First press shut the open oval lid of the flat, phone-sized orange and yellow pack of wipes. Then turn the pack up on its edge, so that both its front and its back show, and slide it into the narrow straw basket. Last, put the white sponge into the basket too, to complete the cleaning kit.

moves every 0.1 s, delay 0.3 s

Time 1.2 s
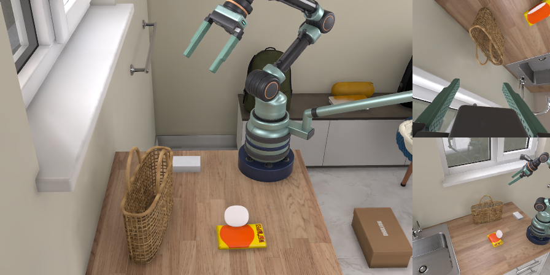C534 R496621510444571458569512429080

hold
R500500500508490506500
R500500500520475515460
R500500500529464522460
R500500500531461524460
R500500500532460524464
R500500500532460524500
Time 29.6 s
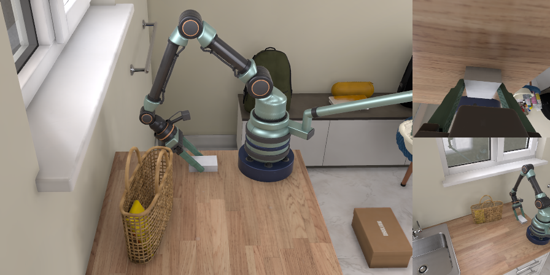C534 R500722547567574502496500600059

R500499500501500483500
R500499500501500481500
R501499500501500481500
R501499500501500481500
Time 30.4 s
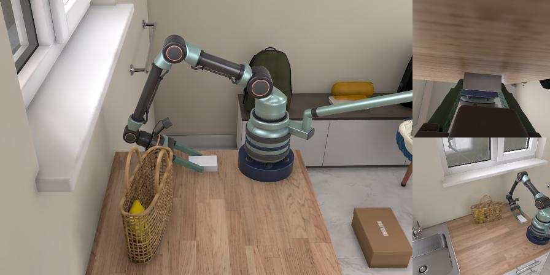C534 R499721547590544503496500600059

R500500500500500498500
hold
R500500500500500500485
R500500500500500500500
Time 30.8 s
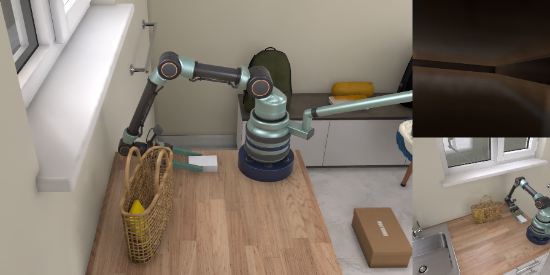C534 R499721547596527504496500600059

hold
R500500500500500501497
hold
R500500500500500500500
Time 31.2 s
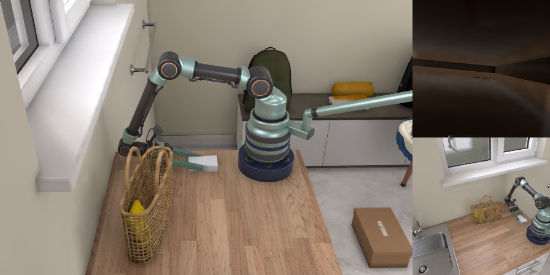C534 R499721547596527504496500600045

hold
hold
R502488496501498505500
R504476492503497511500
R505465488504495516500
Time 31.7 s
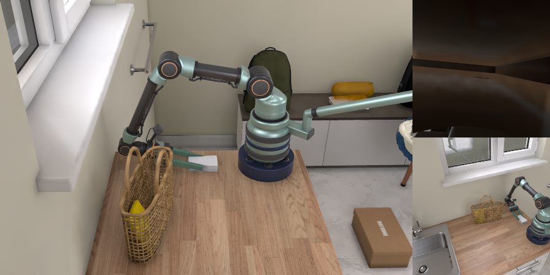C534 R499721547596527504496500600043

R505461486504495518500
R504460483504494519500
R503462480505493518500
R501465476505493518500
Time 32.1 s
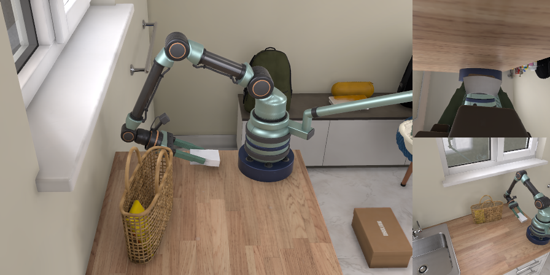C534 R501708543588546511491494599043

R498467472506493518500
R496469466506494518500
R494471462506495518500
R493472458504497518500
